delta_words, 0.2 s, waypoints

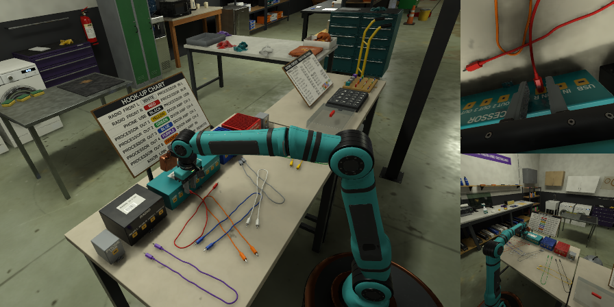R -206 754 857, -7 100 5, -59 0 -81, 28. Base. Camera 815, -3 57 82, 100 5 0

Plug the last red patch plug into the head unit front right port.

R right 23 up 26 away 10 tipaway 3 cw 17 tipleft 2 B500500500
